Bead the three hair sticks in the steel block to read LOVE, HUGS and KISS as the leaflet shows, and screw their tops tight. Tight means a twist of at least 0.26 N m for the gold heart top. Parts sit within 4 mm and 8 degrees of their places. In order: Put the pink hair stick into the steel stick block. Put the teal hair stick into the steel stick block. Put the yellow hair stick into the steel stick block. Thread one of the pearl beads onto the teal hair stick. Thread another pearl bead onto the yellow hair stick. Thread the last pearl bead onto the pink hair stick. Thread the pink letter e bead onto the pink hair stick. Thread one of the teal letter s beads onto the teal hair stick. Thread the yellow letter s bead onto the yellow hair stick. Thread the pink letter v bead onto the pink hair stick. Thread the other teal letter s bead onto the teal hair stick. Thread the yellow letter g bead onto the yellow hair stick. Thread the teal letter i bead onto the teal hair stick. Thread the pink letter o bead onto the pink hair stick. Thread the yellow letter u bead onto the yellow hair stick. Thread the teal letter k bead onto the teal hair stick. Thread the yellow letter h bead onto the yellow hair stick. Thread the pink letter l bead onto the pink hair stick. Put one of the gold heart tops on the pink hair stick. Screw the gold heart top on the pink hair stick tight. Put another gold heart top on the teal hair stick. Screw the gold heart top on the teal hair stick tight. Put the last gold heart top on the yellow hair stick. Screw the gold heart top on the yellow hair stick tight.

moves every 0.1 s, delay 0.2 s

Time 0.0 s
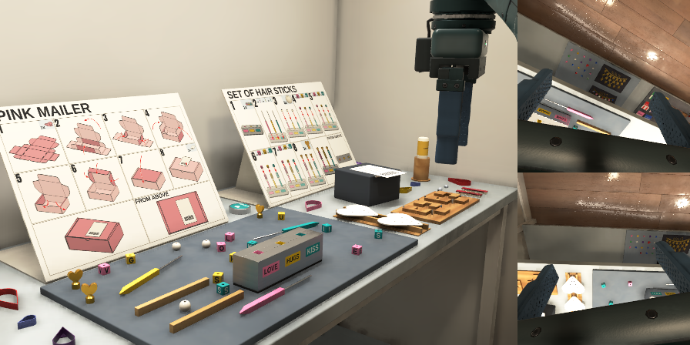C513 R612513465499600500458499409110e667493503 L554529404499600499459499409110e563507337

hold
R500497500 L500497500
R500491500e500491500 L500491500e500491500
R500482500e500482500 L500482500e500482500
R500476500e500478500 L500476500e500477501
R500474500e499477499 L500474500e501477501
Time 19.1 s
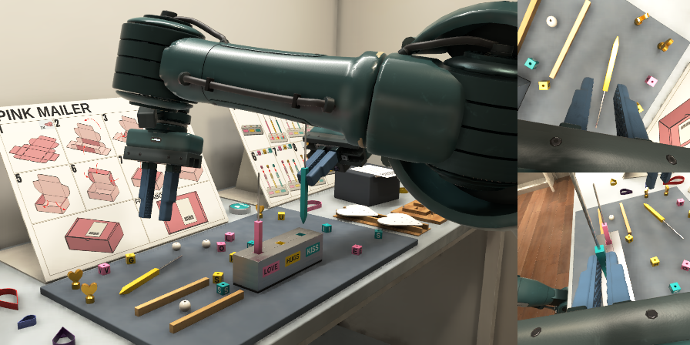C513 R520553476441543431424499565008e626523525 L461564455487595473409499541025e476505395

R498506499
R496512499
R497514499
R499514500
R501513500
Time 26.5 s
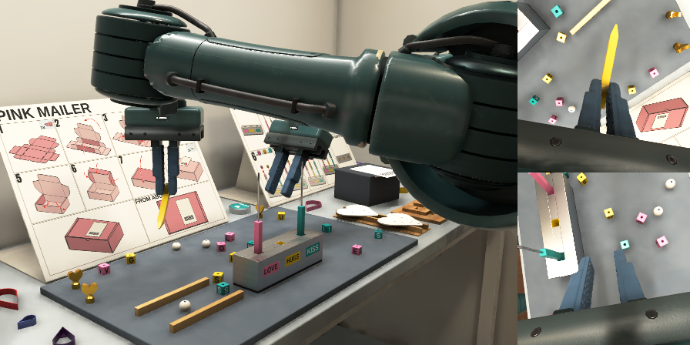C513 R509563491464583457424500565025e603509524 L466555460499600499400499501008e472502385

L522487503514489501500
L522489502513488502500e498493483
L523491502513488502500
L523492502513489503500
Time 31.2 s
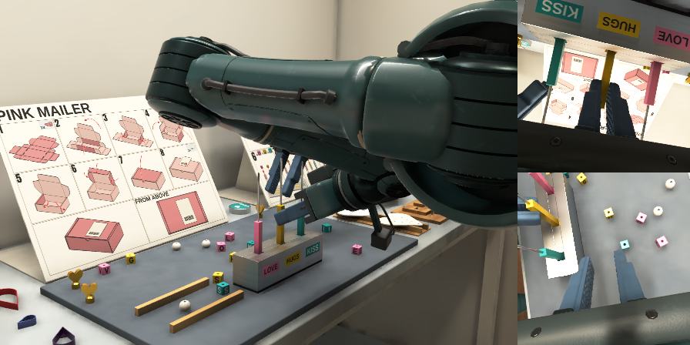C513 R509563491464583457424500565025e603509524 L510566464433548556436500423008e483510407

L500504500500500500517
hold
L499503500
hold
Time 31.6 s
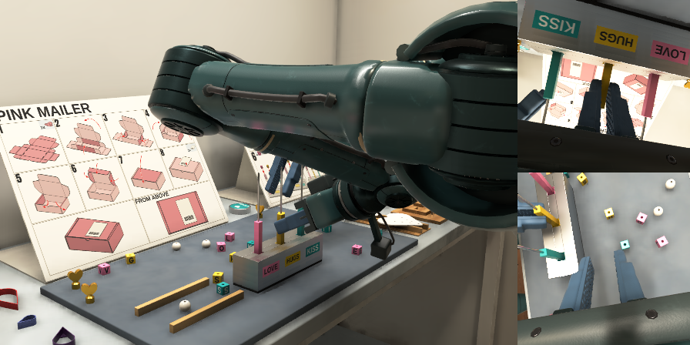C513 R509562491464583458424500565025e603509524 L510569464433548556436500423009e483512407

hold
hold
hold
R491504501503504498500 L506497487498500498500
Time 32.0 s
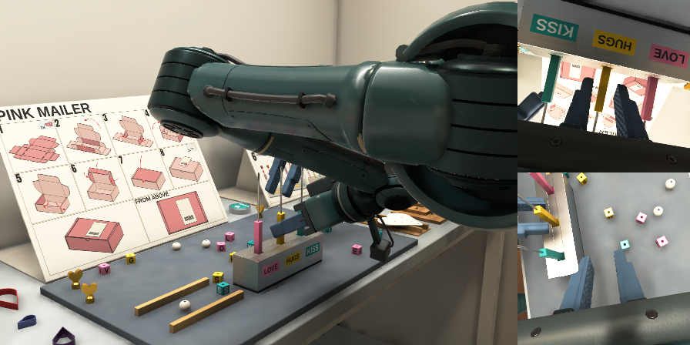C513 R509562491464583457424500565025e603510524 L510570464433548556436500423025e483513407

R482509502505508496500 L509496473496500495500
R477511501506511494500 L496498467493500491500e484491474
R476513502507512493500 L479501467490500488500e474485452
R475512502507512493500 L469504468489500487500e472485437
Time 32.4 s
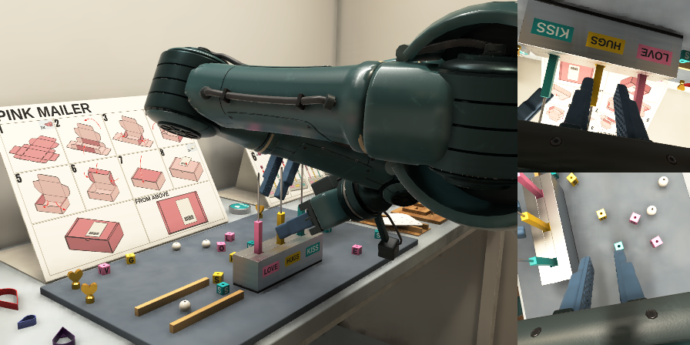C513 R505564492464585463428499569025e598508523 L512569458435552555436500423025e481513405

R476512502506512493500 L466506471489500486500e478485432
R476512502506512492500 L465507475489500486500
R476512502506512492500 L464508478488500486500
R476512502505512492500 L463510480489500486500
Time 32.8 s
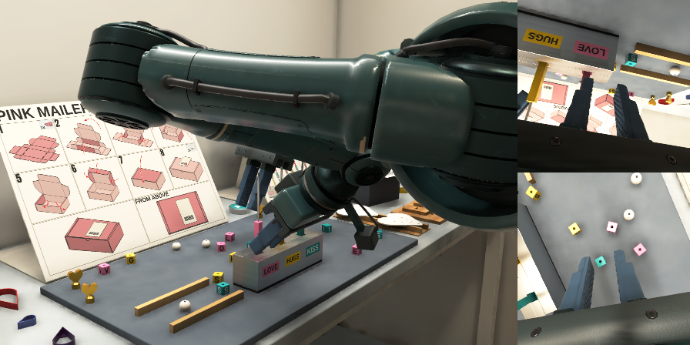C513 R494570493468592477442500581025e584505517 L500571444447572545436500423025e470506380

R477512502505512492500 L463510482489500486500
R478511501504511492500 L465510483490500488500
R481509501503510493500 L470508486492500490500e503497478
R490505501502506496500 L483504492495500494500
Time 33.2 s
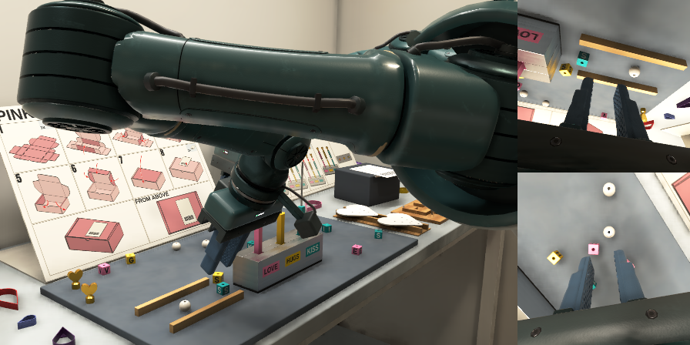C513 R484575493478597490458500591025e569506507 L483575434464588530436500423025e469504355

L495501498
R500500501501500501500
hold
hold
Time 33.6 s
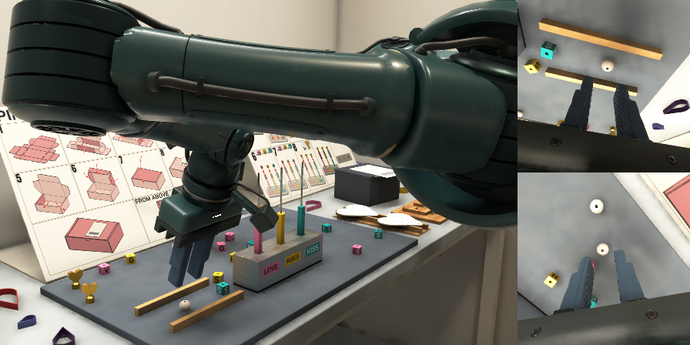C513 R479578493484599494466500594025e561508499 L475577430473593523436501423025e469503349

R497509498
R495518496
R496519496
R499515499
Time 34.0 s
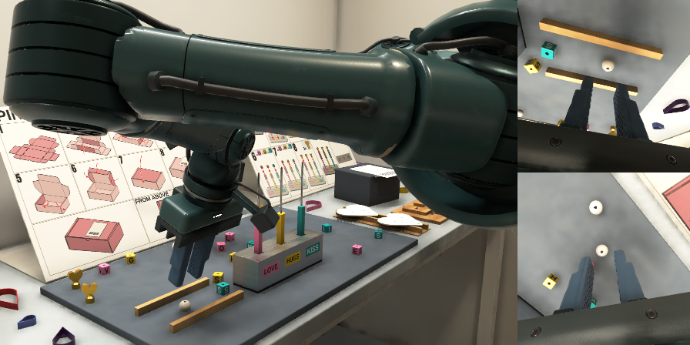C513 R478579493483598495466499594025e560509499 L475577430473593523436501423025e469503349

R500510500
R500507500
R500503500
hold
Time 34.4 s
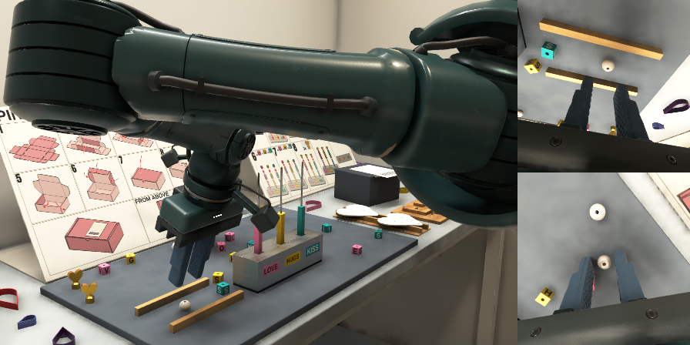C513 R477586492483598495466499594025e559514497 L475577430473593523436500423025e469503349

R500500500500500500486
hold
hold
hold
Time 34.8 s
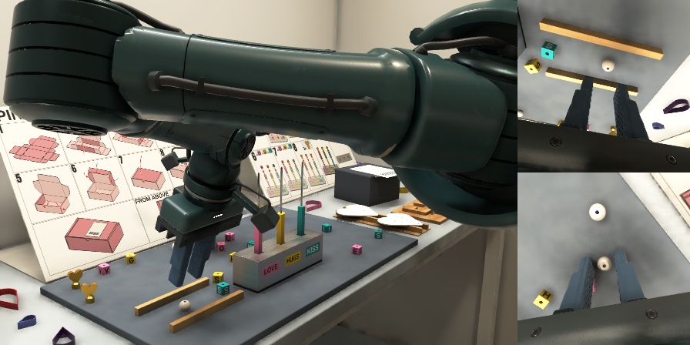C513 R477587493483598495466499594024e559514497 L475577430473593523436500423025e469503349

hold
R500500500500500500496
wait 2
R504485499
R508469497
R515459495
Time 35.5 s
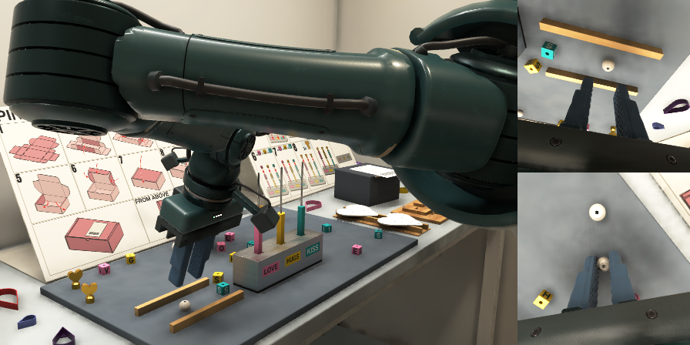C513 R477587492483598495466499594014e559514497 L475577430473593523436500423025e469503349

R521457491
R524456490
R526457490499500499500e522467511
R526457489
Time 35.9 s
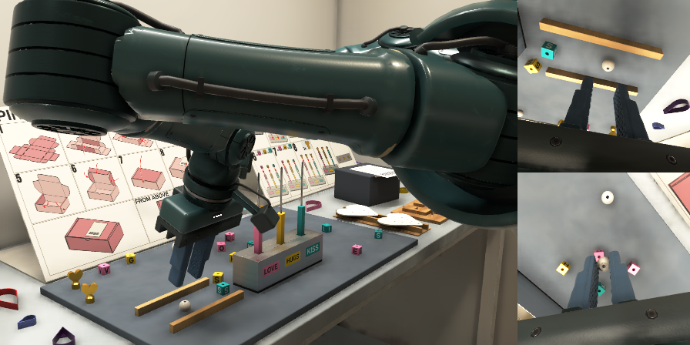C513 R483571490483598495466499594014e566502503 L475577430473593523436501423025e469503349

R526457489
R528459489
R531462487
R537471484
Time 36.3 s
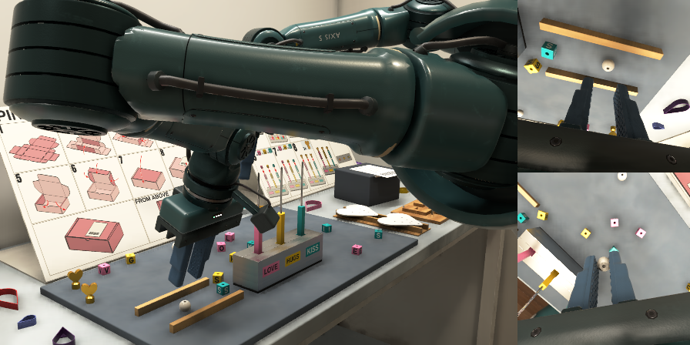C513 R495551485483598495466499594014e576489508 L475577430473593523436501423025e469503349

R541482483
R538495484
R531504487e520494505
R517505493
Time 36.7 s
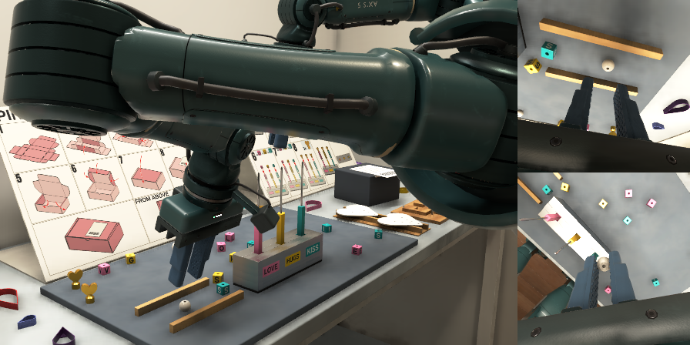C513 R511538479483598495466499594014e588480511 L475577430473593523436501423025e469503349

hold
hold
R500500499
R500501499
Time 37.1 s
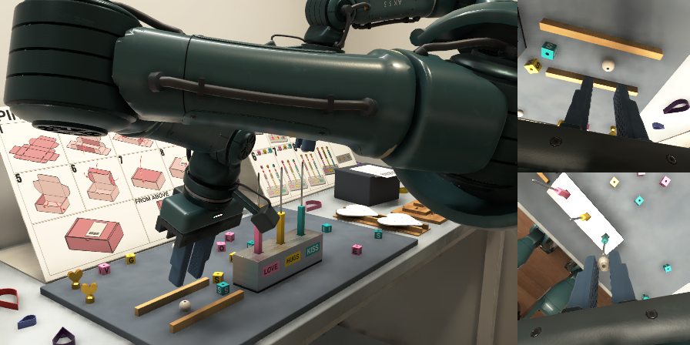C513 R519540475483598495466499594014e594478513 L475577430473593523436500423025e469503349

R499506499
R497511498
R498511498
R499509499
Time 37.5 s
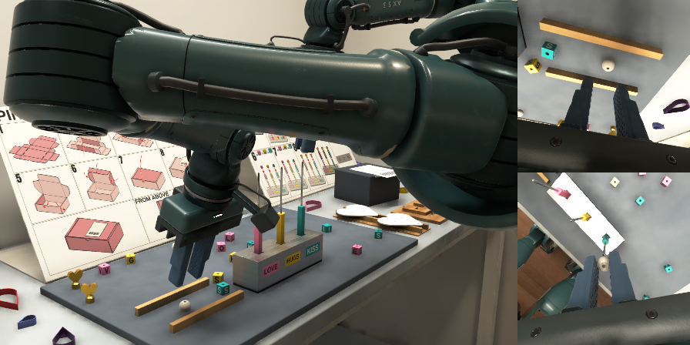C513 R519541475483598495466499594014e593479513 L475577430473593523436500423025e469503349

R500506500
R500504500
hold
hold
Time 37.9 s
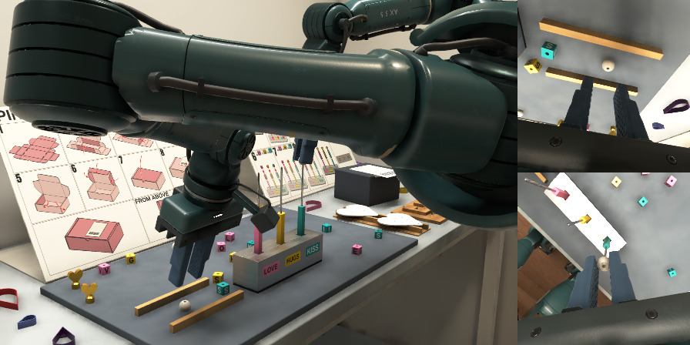C513 R518545474483598495466499594014e592480513 L475577430473593523436500423025e469503349

hold
R500515500 L498511500499500500500
R500529500 L496521501498500501500
R500531500 L497522501
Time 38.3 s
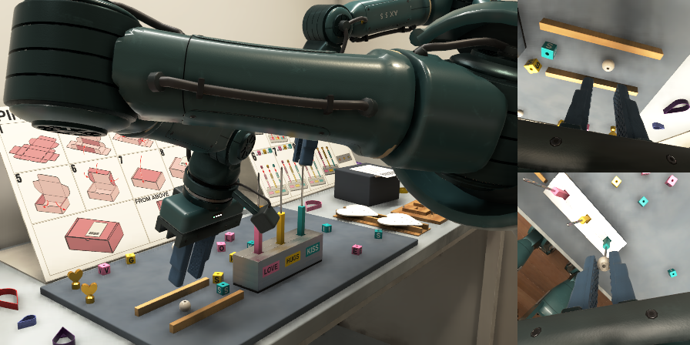C513 R518546474483598495466499594014e592480513 L475578430473593523436500423025e469503349

R500525500 L498517500
R500520499 L500511499
R500515500 L500507500
R501510500 L500504500
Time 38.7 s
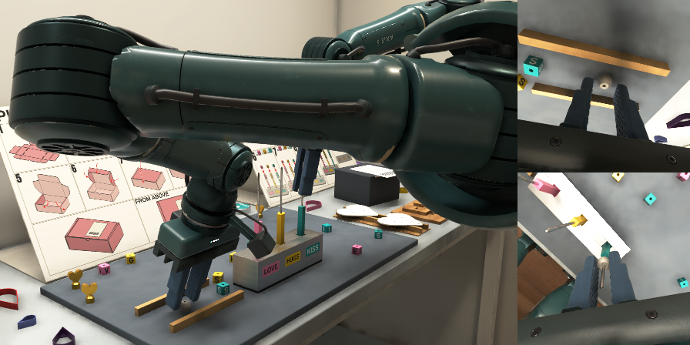C513 R518559474483598495466499594014e589486515 L474587431472594522436498423025e469507352

R500505500
R500502500
hold
R500501500500500500514 L500500500500500500486
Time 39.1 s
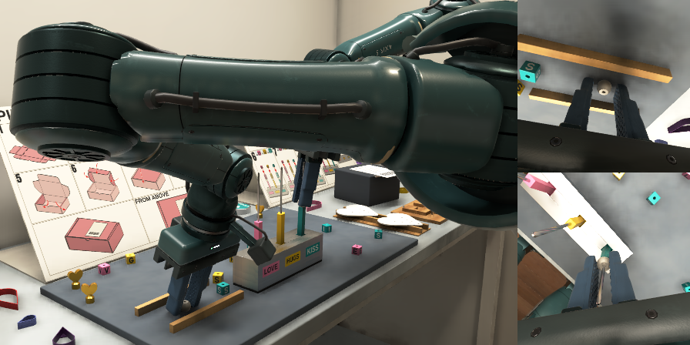C513 R518562474483598495466499594014e588488515 L474588431472593522436499423025e468508352

R500501500500500500511
hold
hold
hold
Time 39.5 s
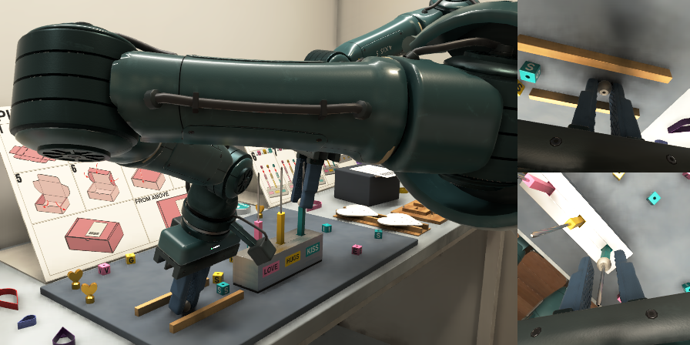C513 R518563474483598495466499594025e588488515 L474588431472593522436499423015e468509352

L500500500500500500495
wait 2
R505503503500506499500e503496500 L500485500
R511506506500511498500 L500468501
R515508507500514497500 L502458503e503479495
R515509507501516497500 L506456505e503477498
R515509507501516497500 L510456510e503478506
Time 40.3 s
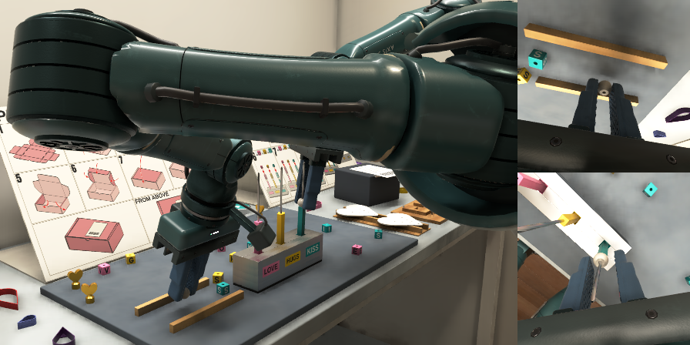C513 R520564475484599496474500597025e590487515 L474581431472593522436499423015e469505350

R515509507500516497500 L515458515e503477515
R516509508500516497500 L520462519
R515508508500515497500 L523465522
R515509507500515497500 L524467524
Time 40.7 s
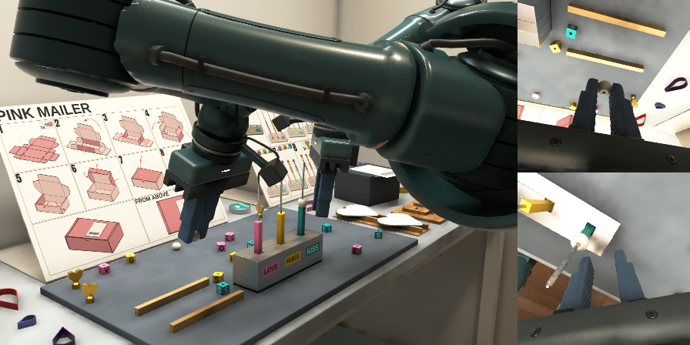C513 R526567478488599500495500600025e592486516 L477564434472593522436499423015e470495353

R515509506500516497500 L525469525
R516509506499516497500 L527471527
R515509507499516497500 L528475528e513480535
R515509507499516497500 L530482530500501500500e516482538
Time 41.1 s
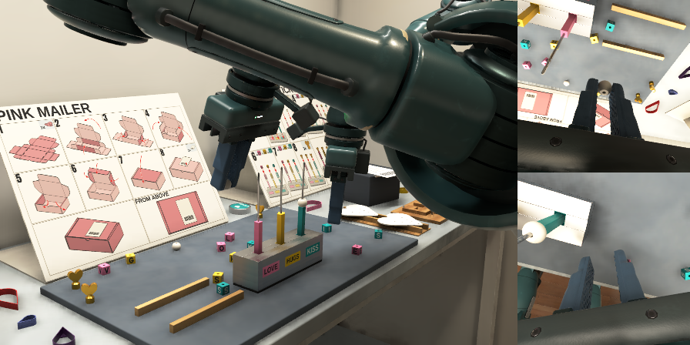C513 R534572482493600502523500597025e595487517 L489546446472593522436499423015e473486366

R515509506499515497500 L532490531e516488539
R514508506499514497500 L528499527
R512507505499513498500 L521505521
R507504503499508499500 L511505511
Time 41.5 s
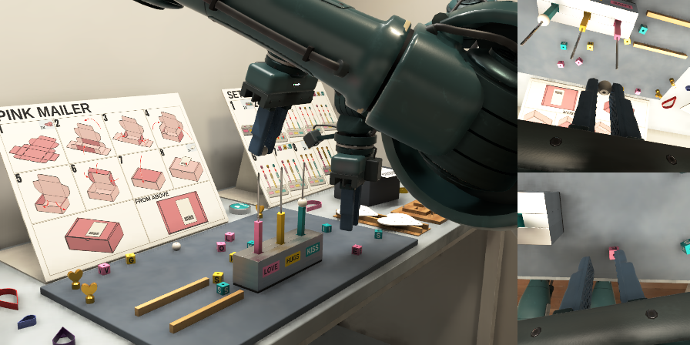C513 R541576485498600501546500589025e599488519 L503538459472594522436499423015e479479383

L503502504
hold
hold
L500506499
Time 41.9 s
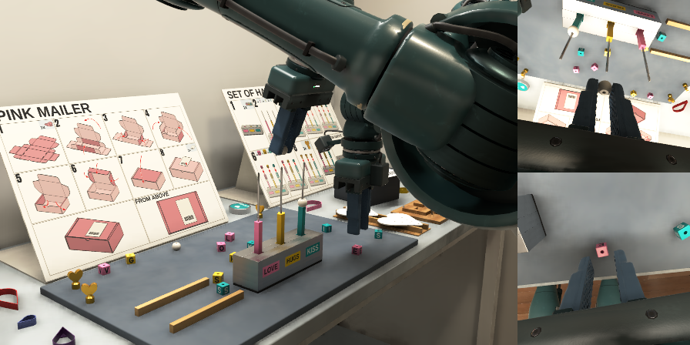C513 R544578486500600500557500582025e602489520 L508539465472593522436499423015e482479390

L500512499
L500513499
L500511500
L500507500
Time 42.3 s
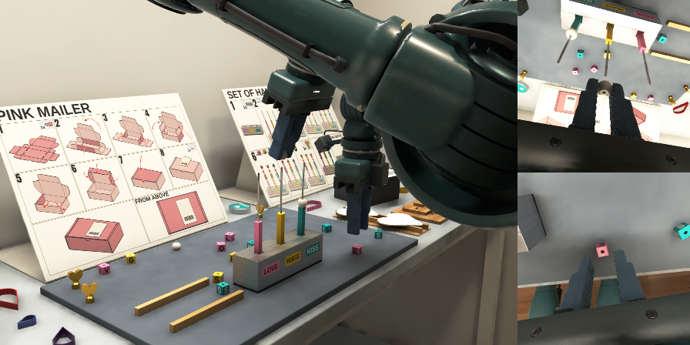C513 R544578486500600500556500583025e602489520 L508542465472593522436499424015e482480391

L500505500
hold
hold
hold
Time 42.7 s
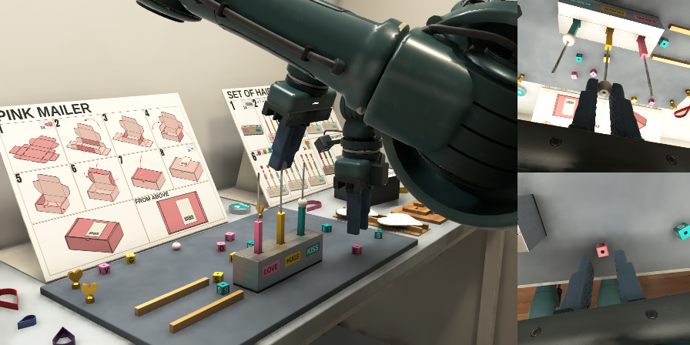C513 R544578486500600500556500583025e602489520 L508545465472593522436499424015e481482391

L500515500
L500530499e498511506
L500531499e498511506
L500525500e498511505
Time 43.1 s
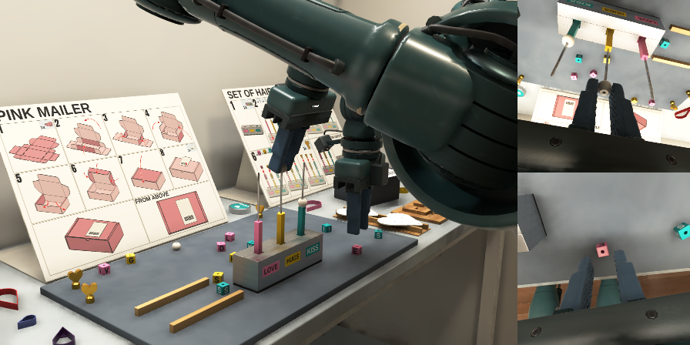C513 R544578486500600500556500583025e602489520 L508546465472593522436499424015e481483392

L501519500e499509505
L501515500
L500510500
L500506500500499500514
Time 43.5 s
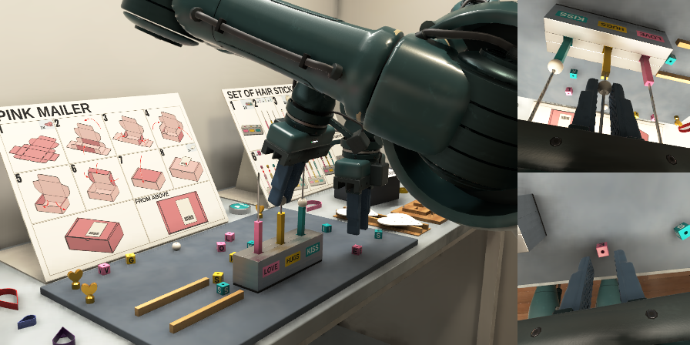C513 R544578486500600500556500583025e602489520 L508560465472593522435499424015e480488395

L500502500500499500510
hold
hold
hold
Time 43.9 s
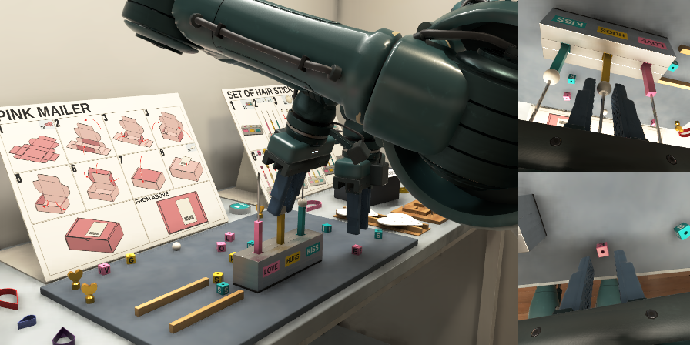C513 R544578486500600500556500583025e602489520 L509563465472593522436499423024e480490395

hold
L488497510
L475494520
R500500500 L466494525500500499500
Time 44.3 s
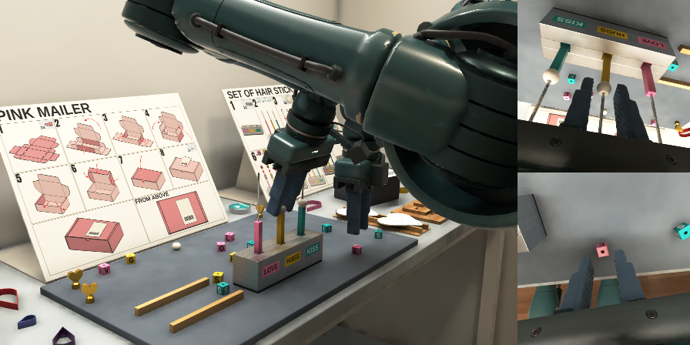C513 R544578486500600500556500583025e602489520 L509563465472593522436499423025e480490395

L462494527499501498500e499506502
L460496527498501497500e501507506
L459499525498500497500e502510509
L458506523498500497500e502515511
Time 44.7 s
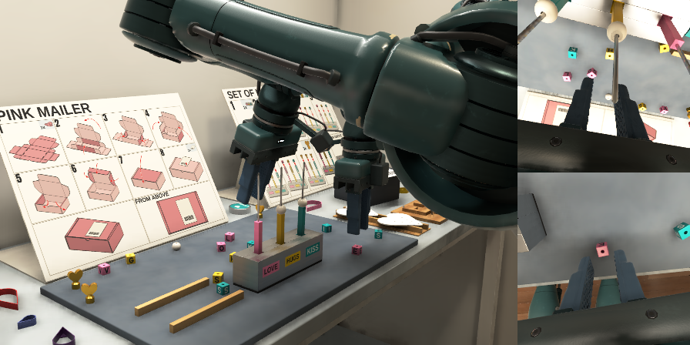C513 R544578486500600500556500583025e602489520 L494561475474594521436499423025e479492396

L459513520497500496500e504519515
L463523516497500496500
L467532512497500496500
L473534508497500497500
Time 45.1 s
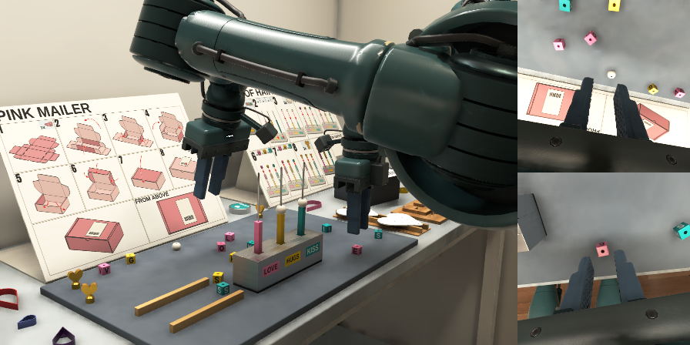C513 R544578486500600500556500583025e602489520 L476563484479596516436499423025e480498401

L480530505498500498500
L490518503499500499500
L497506501
hold
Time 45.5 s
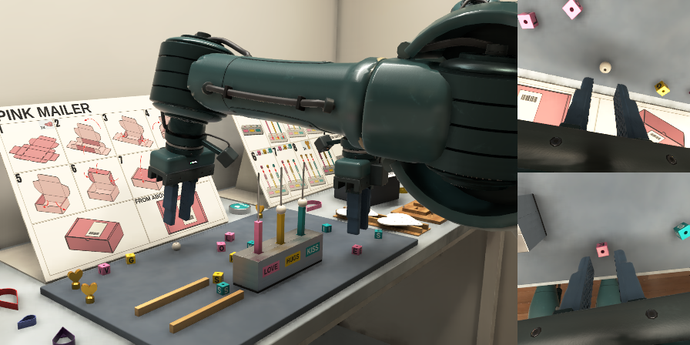C513 R544578486500600500556500583025e602489520 L464577488485598512436499423025e483510408

hold
L501510501
L502520501499500500500
L503522500
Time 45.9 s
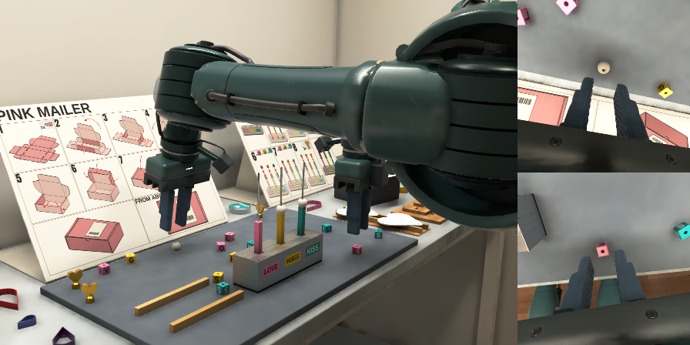C513 R544578486500600500556500583025e602489520 L463578488485598511436499423025e484512409

L501517500
L500512500
L500507500
L500504500
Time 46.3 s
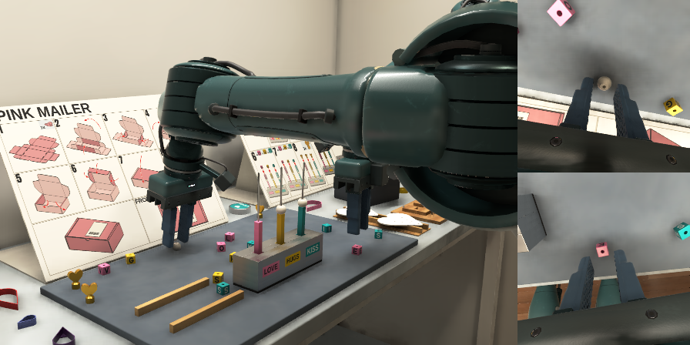C513 R544578486500600500556500583025e602489520 L464587488485598510436499423025e485517410

hold
hold
L500500500500500500486
hold
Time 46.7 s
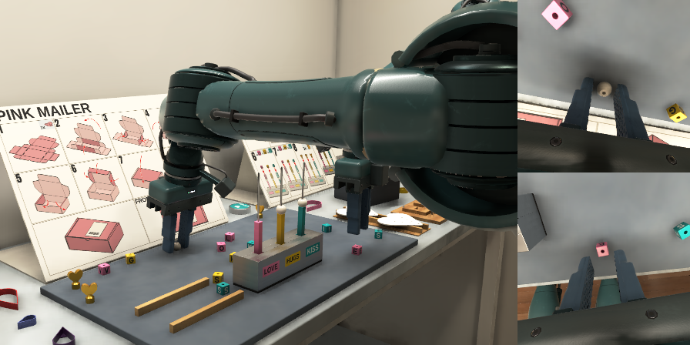C513 R544578486500600500556500583025e602489520 L464589488485598511436499424025e485518410

hold
hold
hold
L500500500500500500495
hold
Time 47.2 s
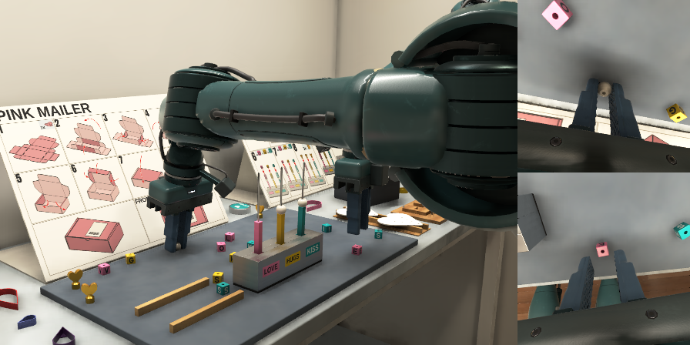C513 R544578486500600500556500583025e602489520 L464589488485598511436499424014e485518410

hold
L503484496e495485496
L507467492
L514458486
L520458481
L522456479e490469477
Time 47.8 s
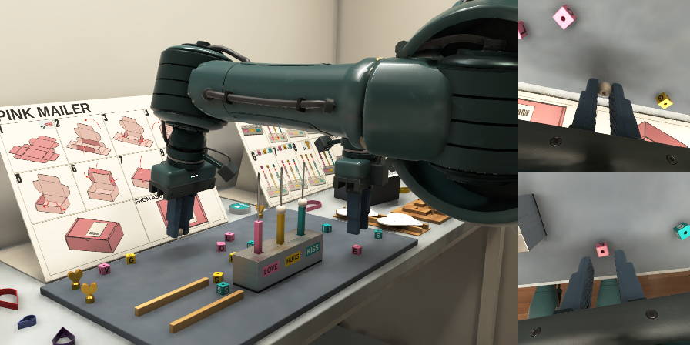C513 R544578486500600500556500583025e601489520 L466579486485598511436499423014e483512408

Re499498498 L524456477e493469478
L524457477499500499500e495472479
L524457477e497473480
L525459476e499475480
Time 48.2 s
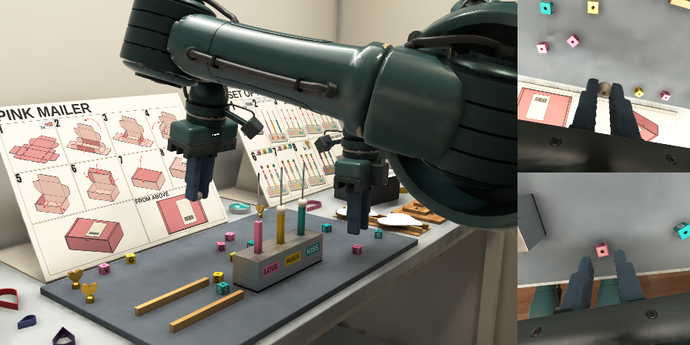C513 R544578486500600500556500583025e601489520 L476560477485598511436499423014e478498397

L527461474e500477480
L531469470e500480479
L534480467e499484479
L531494469e498491483
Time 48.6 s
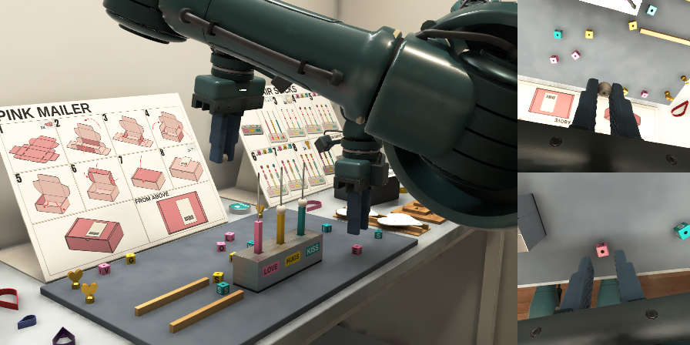C513 R544578486500600500556500583025e601489520 L487542466485598511436499423014e477487387

L525504475e498496488
L515505486499500499500
hold
hold
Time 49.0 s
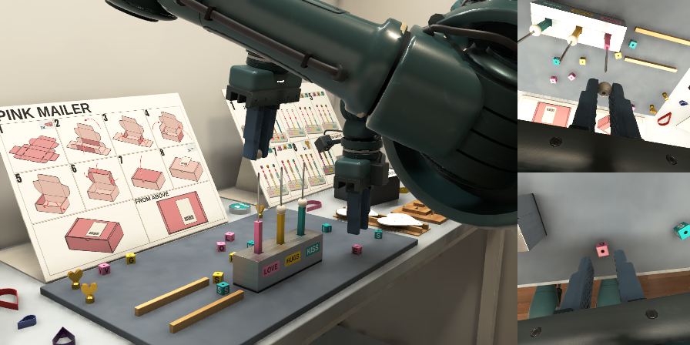C513 R544578486500600500556500583025e601488520 L500540454485598511436499423014e476482379

hold
L499507501
L499513502
L499513502
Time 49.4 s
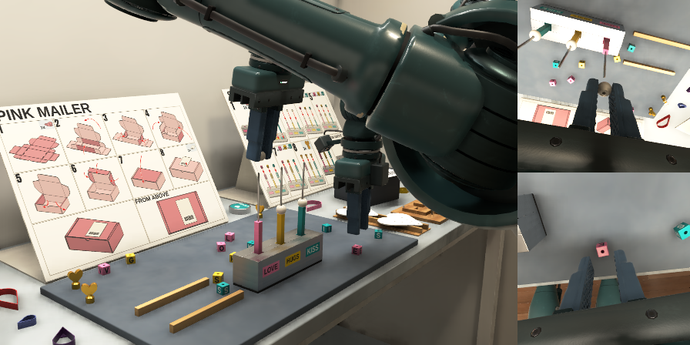C513 R544578486500600500556500583025e601488520 L500540453486598511436499423014e476482379

L500510501
L500507500
L500505500
hold
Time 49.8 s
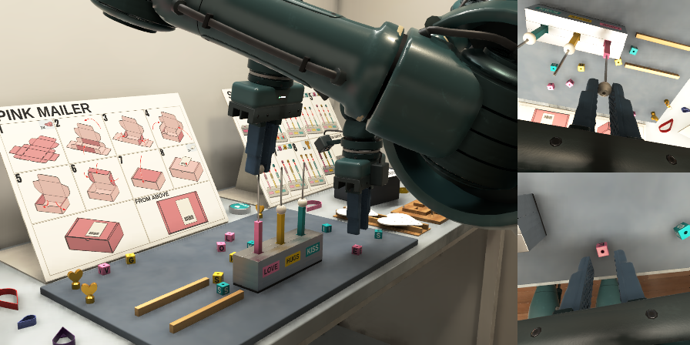C513 R544578486500600500556500583025e601488520 L500546454486598511436499423014e476485380

hold
hold
R500510498500499500500e498511503 L500515499
R501520497500498500500e496521505 L500529499
R500520499500498500500e496518504 L500531500
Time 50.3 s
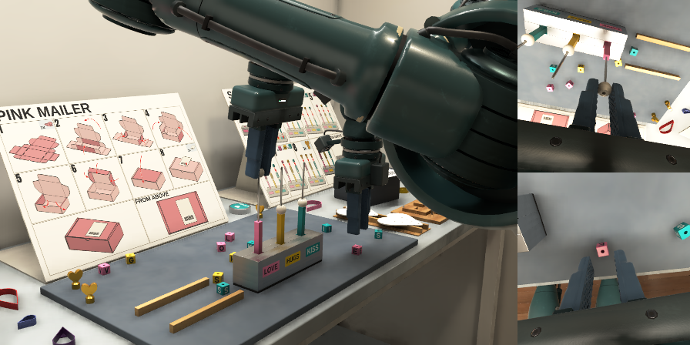C513 R544578486500600500556500583025e601488520 L500547454486598511436499423014e475485380

R500516500 L500526500
R500511500 L500519500
R500507500 L500515500
R500504500 L500510500
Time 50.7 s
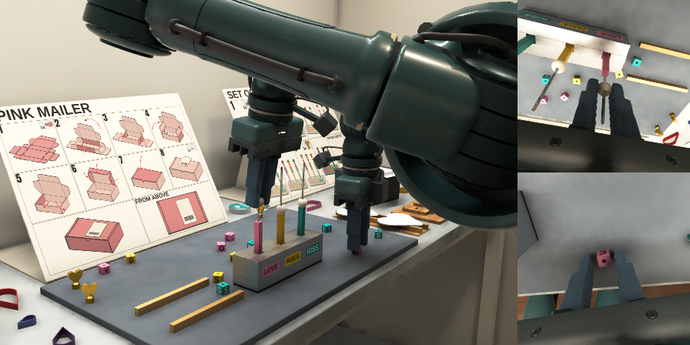C513 R544586486500600500554500584025e599496521 L500559454486598511436499423014e474491382

L500505499
L500502500
hold
hold
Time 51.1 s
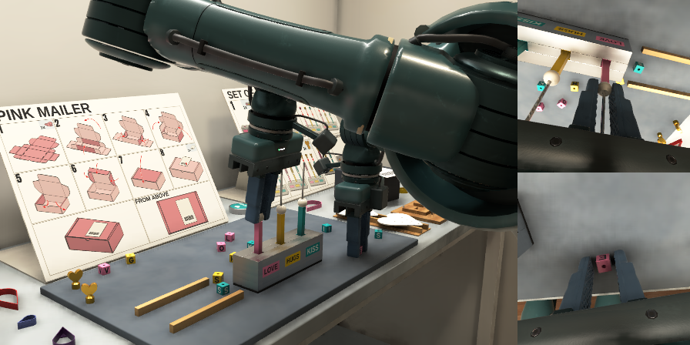C513 R544588486500600500554500584025e599497521 L500564454486598511436499424014e473493383

R500500500500500500485 L500500499500500500514
L500500499500500500511
hold
hold
